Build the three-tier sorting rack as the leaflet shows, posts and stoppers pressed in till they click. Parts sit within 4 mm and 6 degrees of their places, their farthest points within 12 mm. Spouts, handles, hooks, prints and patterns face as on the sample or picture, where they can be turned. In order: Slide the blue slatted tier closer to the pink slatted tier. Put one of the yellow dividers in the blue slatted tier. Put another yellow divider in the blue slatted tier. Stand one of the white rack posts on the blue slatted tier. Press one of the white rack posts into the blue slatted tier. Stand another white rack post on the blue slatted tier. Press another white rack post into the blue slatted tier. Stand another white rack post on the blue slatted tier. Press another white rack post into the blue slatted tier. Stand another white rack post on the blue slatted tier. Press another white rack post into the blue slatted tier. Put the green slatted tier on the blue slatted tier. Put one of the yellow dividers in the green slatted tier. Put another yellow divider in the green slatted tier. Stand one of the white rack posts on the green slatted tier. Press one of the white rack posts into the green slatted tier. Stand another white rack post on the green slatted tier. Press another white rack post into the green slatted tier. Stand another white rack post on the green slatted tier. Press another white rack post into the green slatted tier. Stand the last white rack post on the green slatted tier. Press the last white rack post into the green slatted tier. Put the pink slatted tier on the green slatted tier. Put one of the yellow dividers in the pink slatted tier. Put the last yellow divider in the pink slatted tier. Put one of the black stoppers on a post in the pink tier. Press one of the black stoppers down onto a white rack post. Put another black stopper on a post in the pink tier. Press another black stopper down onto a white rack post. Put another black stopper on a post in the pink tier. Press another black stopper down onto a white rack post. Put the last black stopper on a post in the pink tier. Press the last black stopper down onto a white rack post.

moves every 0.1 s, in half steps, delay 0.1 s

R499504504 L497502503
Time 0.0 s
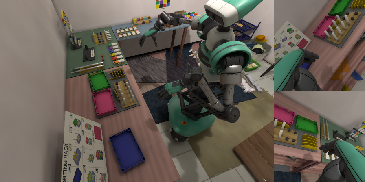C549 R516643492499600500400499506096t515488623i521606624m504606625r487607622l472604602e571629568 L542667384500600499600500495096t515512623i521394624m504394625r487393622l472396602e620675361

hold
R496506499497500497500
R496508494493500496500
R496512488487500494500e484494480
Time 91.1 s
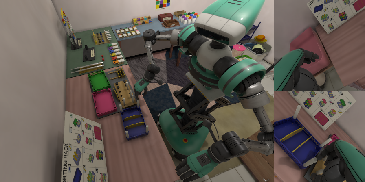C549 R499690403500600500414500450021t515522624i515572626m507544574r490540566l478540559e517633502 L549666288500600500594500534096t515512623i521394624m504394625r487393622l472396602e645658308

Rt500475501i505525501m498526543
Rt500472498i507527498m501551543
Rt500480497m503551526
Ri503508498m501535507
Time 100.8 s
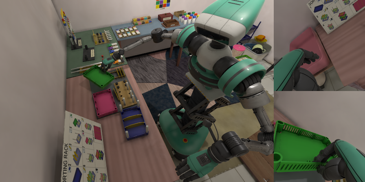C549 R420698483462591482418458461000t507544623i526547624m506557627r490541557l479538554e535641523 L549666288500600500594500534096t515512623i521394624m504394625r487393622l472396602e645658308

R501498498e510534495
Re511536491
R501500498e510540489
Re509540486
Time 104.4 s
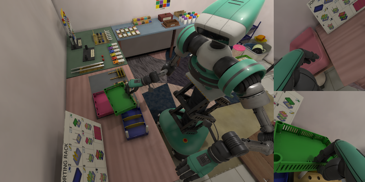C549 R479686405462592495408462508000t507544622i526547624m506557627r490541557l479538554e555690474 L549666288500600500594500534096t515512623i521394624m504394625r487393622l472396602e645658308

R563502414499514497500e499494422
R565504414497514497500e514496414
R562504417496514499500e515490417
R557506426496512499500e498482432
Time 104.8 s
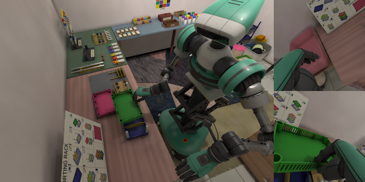C549 R493686387463593498409464518000t507544622i526547624m506557627r490541557l479538554e553688459 L549666288500600500594500534096t515512623i521394624m504394625r487393622l472396602e645658308

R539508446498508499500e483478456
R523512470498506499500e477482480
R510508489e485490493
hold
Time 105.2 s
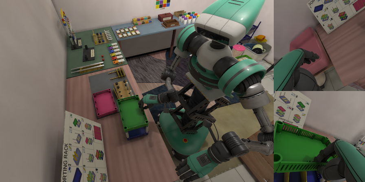C549 R501688375463593499410464526000t507544622i526547624m506557627r490541557l479538554e551684449 L549666287500600500594500534096t515512623i521394624m504394625r487393622l472396602e645658308

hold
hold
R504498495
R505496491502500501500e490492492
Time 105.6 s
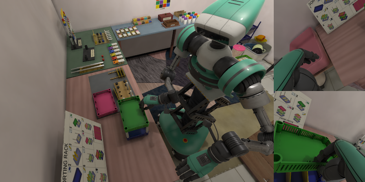C549 R502689375463593499410465526000t507544622i526547624m506557627r490541557l479538554e551684449 L549666288500600500594500534096t515512623i521394624m504394625r487393622l472396602e645658308

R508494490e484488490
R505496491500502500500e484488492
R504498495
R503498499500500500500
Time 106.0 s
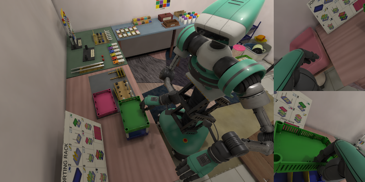C549 R503688373463593499410464526000t507544622i526547624m506557627r490541557l479538554e548682447 L549666288500600500594500534096t515512623i521394624m504394625r487393622l472396602e645658308

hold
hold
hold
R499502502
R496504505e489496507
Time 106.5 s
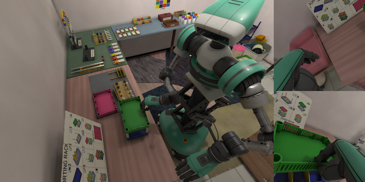C549 R503688373463593500410465526000t507544622i526547624m506557627r490541557l479538554e548682447 L549666288500600500594500534096t515512623i521394624m504394625r487393622l472396602e645658308

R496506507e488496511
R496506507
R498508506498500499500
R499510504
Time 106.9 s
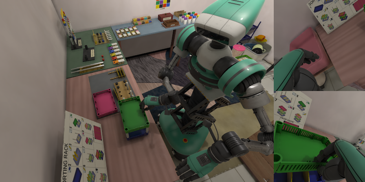C549 R502689374463593499410465526000t507544622i526547624m506557627r490541557l479538554e546681449 L549666288500600500594500534096t515512623i521394624m504394625r487393622l472396602e645658308

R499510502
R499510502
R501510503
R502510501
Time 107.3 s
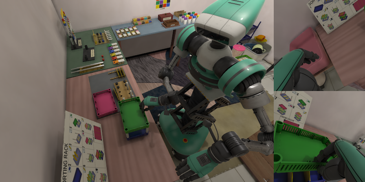C549 R502691375463593499410465526000t507544622i526547624m506557627r490541557l479538554e547682450 L549666288500600500594500534096t515512623i521394624m504394625r487393622l472396602e645658308

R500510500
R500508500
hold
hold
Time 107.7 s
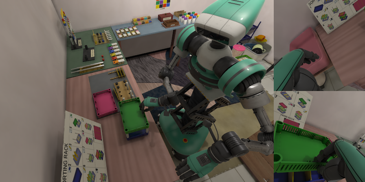C549 R502694375463593499410465527000t507544622i526547624m506557627r490541557l479538554e548682451 L549666288500600500594500534096t515512623i521394624m504394625r487393622l472396602e645658308

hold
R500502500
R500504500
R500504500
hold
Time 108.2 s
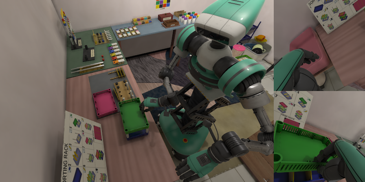C549 R502694375463593499410465527000t507544622i526547624m506557627r490541557l479538554e548683451 L549666288500600500594500534096t515512623i521394624m504394625r487393622l472396602e645658308

hold
Rt507516494i497494497m499490495
Rt500499500i500499500m500499500
Ri500501500m500501500
Rt501498500i500501500m500501500
Rt501498500i500502499m500501499
Rt501497500i501503500m500502499
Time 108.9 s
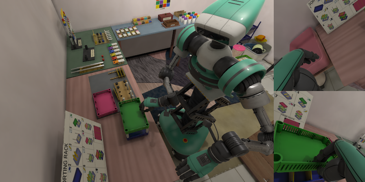C549 R502694375463593499410465527000t506542622i526549624m506560627r490541557l479538554e548683451 L549666288500600500594500534096t515512623i521394624m504394625r487393622l472396602e645658308

Rt504491501i501511501m500506499r500499502l500500501
Rt507491502i499510501m500506499r500499506l500500502
Rt506494501i497508500m500502499l500501504
Rt504498501i498503501m500497500
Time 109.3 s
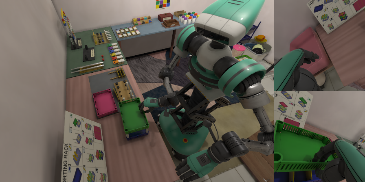C549 R502695375463593499410465527012t510534624i527558625m506565626r491540560l479538555e548683451 L549666288500600500594500534096t515512623i521394624m504394625r487393622l472396602e645658308

Ri498502501m500496500r500500502l500501503
Rr500500502
R500496500t501500500r500500502
R502494501r500500502
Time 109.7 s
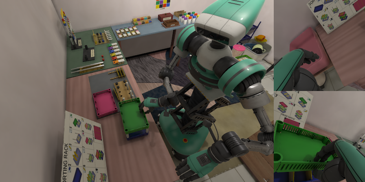C549 R502695375463593499410465527014t514532624i524561626m506562626r490540564l478539559e548683451 L549666288500600500594500534096t515512623i521394624m504394625r487393622l472396602e645658308

R502486501
R500476500
R494458504
R487436513501496498500
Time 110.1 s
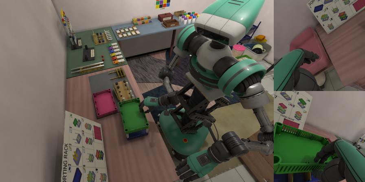C549 R502692375463593499410465527014t515532624i524561626m506562626r490540566l478539560e547682450 L549666288500600500594500534096t515512623i521394624m504394625r487393622l472396602e645658308

R468434532501490496500e464484520
R442450554502480494500
R421472573503474492500
R414488581503472491500
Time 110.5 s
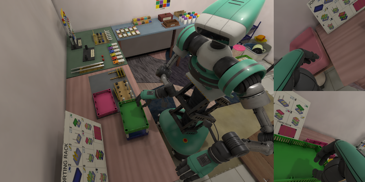C549 R496680380466594497408467520014t515532624i524561626m506562626r490540566l478539560e541680455 L549667287500600500594500534096t515512623i521394624m504394625r487393622l472396602e645658308

R414496581503472491500
R414498579503472491500e479486592
R415506577505474491500e483480589
R417518578504474493500
